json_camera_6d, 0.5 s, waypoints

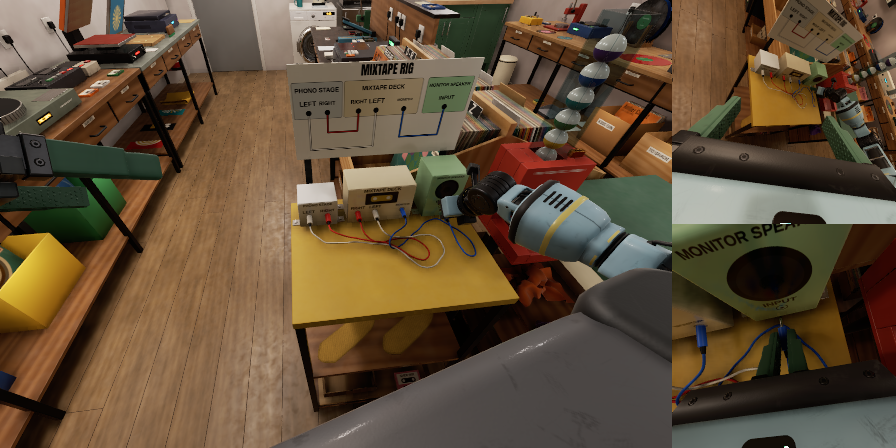R 311 -26 787, -7 18 98, 99 -9 8, 10. L -212 -37 256, 41 -11 91, 89 -17 -42, 110. Base. Camera 1403, 0 -71 -70
{"right": {"position": [0.311, -0.026, 0.787], "rotation": [-0.102, -0.979, 0.176, 0.992, -0.088, 0.085], "gripper": 0.010}, "left": {"position": [-0.212, -0.037, 0.256], "rotation": [-0.198, -0.980, -0.026, 0.891, -0.169, -0.421], "gripper": 0.110}, "base": [0.000, 0.000, 0.000]}

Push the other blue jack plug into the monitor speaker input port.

{"right": {"position": [0.315, -0.037, 0.794], "rotation": [-0.098, -0.980, 0.175, 0.992, -0.083, 0.091], "gripper": 0.000}, "left": {"position": [-0.212, -0.037, 0.256], "rotation": [-0.198, -0.980, -0.025, 0.891, -0.169, -0.421], "gripper": 0.110}, "base": [0.000, 0.000, 0.000]}
